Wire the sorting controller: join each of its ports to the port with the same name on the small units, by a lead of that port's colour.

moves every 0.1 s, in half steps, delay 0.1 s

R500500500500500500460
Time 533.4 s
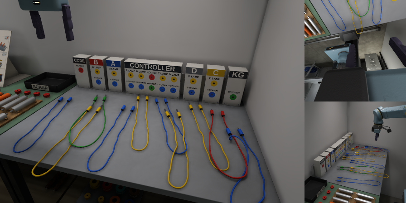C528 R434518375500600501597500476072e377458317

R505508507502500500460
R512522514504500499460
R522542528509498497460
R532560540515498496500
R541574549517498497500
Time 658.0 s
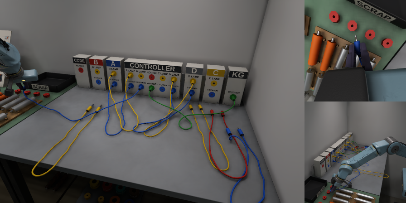C528 R355587448480586547593501538011e392510355

R543502509500510500500
R572502516500518500500
R592504519500524500500
R604502521500526500500
R610504522500526500500
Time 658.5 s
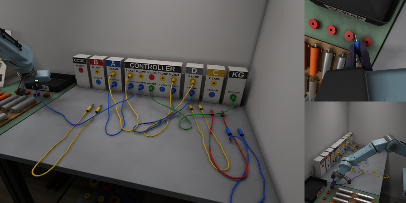C528 R372587452487586549597501524011e396508356

R610504522500528500500
R608504519500528500500
R608502519498526500500
R608502521498526500500
R608504521500528500500
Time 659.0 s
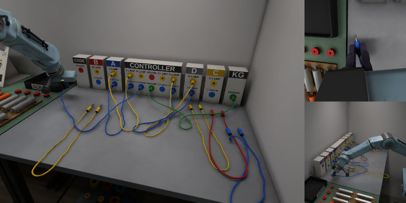C528 R402588458500587550600501499011e406508359

R600504518500526500500
R583504515500522498500
R563502514500518498500
R546500516500512500500
R541502521500506500500
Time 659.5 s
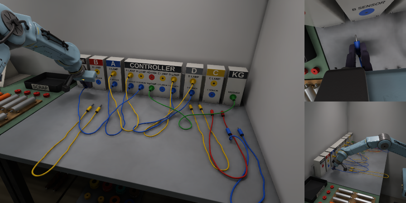C528 R424589463510587549598501478011e413512363

R532500525
R522500526
R514500516
hold
R500498500
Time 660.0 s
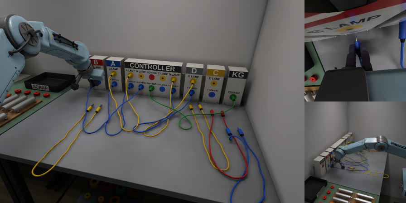C528 R431589469511587548597501477011e419519367

hold
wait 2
R500500502500502500500
R501500504
R503502507
R504500511
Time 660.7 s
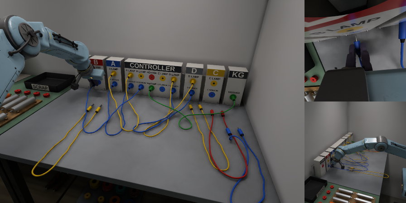C528 R431589469511587548597501476011e419519367

R504500513
R502500511
R502500511
R504500515500500500500
R504500515
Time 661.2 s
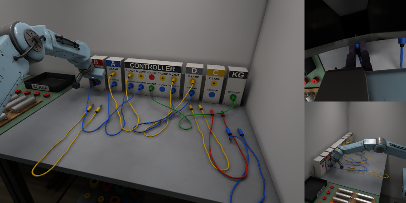C528 R432589472511587548597501475011e421524369

R504502515
R505502519
R505502521
R505502519
R506502525
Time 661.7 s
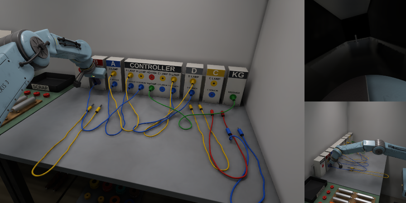C528 R432589473511588547597501475011e422529371

R500502502500500500500
R501502496502500498500
hold
hold
hold
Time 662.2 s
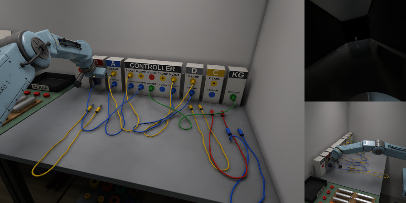C528 R432589474512587548597501475011e422528370

hold
R500500500500500500500
hold
hold
hold
R500500500500500500510
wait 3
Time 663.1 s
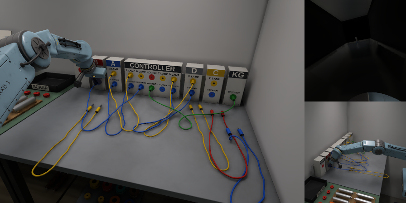C528 R432589474512587548597501475021e422528370

R500498498
R498488489
R495474479
R496472459502498500500
R497478441
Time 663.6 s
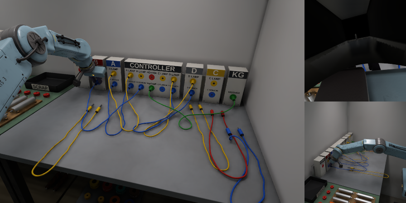C528 R432586472512587548597501475021e421523369

R498484425500498500500
R499494415500498500500
R502502409500496500500
R502502401500496500500
R502502399500496500500
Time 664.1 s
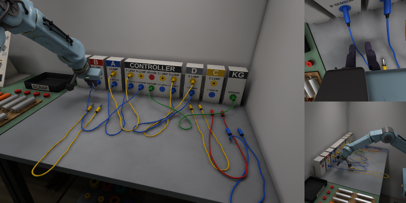C528 R432583452510586550598501478021e418499357

R503502395500496500500
R504504399
R503504405498496502500
R501502419
R503500444500498500500
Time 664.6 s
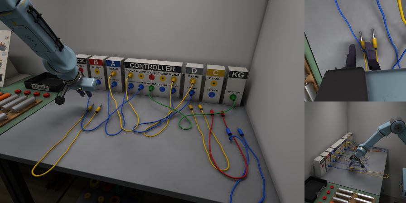C528 R433584425508586550598501482021e422482343

R499502467
R500502486
hold
hold
R506506515500502500500
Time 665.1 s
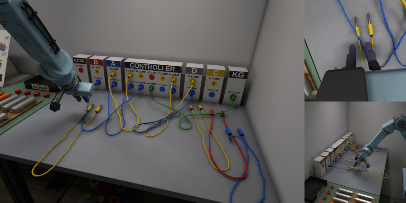C528 R433584416508586551598501483021e423478339

R511510534500504500500
R517518557498508500500
R521524570498512500500
R518530566500512500500
R516532551500510500500
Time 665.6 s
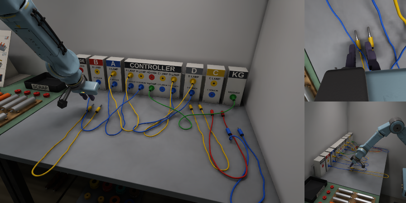C528 R436587427511586549597501477021e422485346

R509540530
R503546509
R493534491
R487518480
R485508467
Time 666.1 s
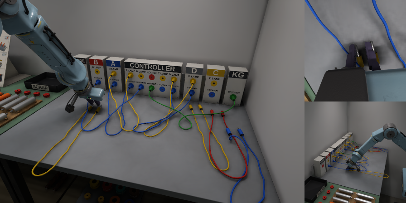C528 R438597434513587549596501473021e421494354

R488502464
R489500466
R490504474
R494502485
R499500494
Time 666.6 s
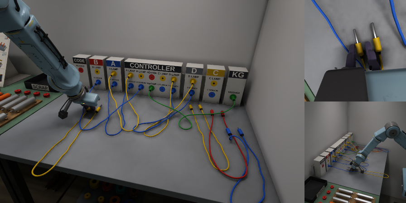C528 R435599426513586549596501473021e419491351

hold
hold
R500500500500500500479
hold
hold
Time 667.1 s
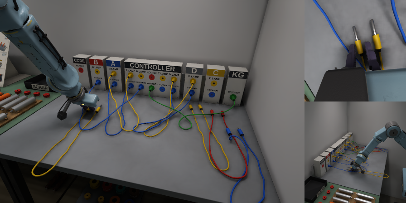C528 R435599425513586549596501473017e419491351

hold
hold
hold
hold
hold
R497484491
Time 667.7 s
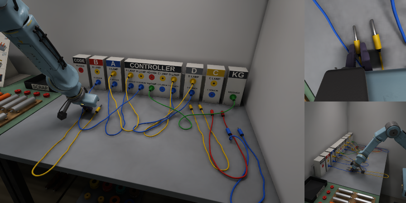C528 R435599425513586549596501473011e419491351

R495466483
R493446483
R491440494
R491448531500498502500
R493458568501498504500
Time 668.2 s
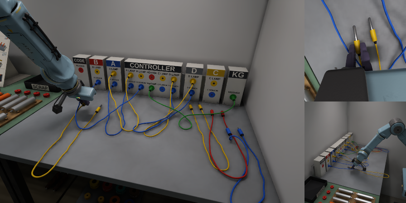C528 R433587423512586549596502473011e417484344

R495470592501498504500
R496468603501496504500
R497470605501496504500
R496472601501498504500
R495480584501498504500
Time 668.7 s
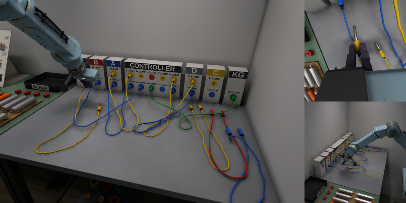C528 R431578448507587549597506476011e419495354

R495486568
R497492554
R496496540502500500500
R498498522
hold
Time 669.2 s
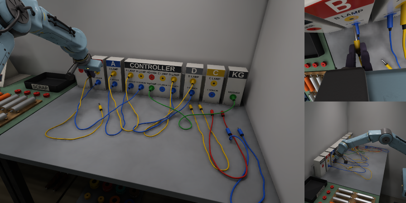C528 R430575463506587550597507476011e421505361

hold
hold
R500500502
R501500504
R503500509
R502500511
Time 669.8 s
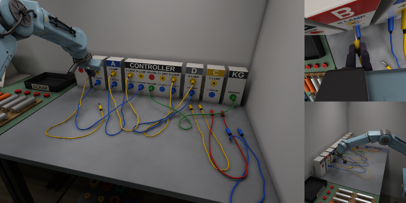C528 R430575465506586550597507476011e421507362

R502500511
R502500511
R502500511
R502502511
R502500512
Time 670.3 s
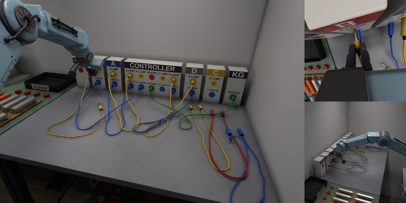C528 R431575467506586550597507476011e422510363

R504500513
R504500515
R504500515
R504500515
R503500517
